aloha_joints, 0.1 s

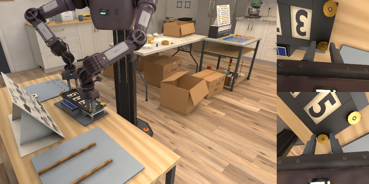R joints 51 62 -101 113 -51 -34 -77, 281 -243 76, 0 0 -100, 47 -88 0, 33. L joints 46 -1 -56 44 -70 -51 87, 503 -12 78, 0 0 -100, 41 91 0, 33. Torso joints 851. Base. Camera 1286 437 618, -87 -20 -46, -22 98 -1
[0.804, -0.024, -0.979, 0.763, -1.217, -0.894, 1.517, 0.30, 0.883, 1.082, -1.764, 1.978, -0.890, -0.589, -1.346, 0.30, 0.851, 0.000, 0.000, 0.000]

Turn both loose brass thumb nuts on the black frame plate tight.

[0.739, -0.040, -0.835, 0.780, -1.187, -1.027, 1.906, 0.30, 0.960, 1.074, -1.853, 1.984, -0.868, -0.570, -1.820, 0.30, 0.851, 0.000, 0.000, 0.000]
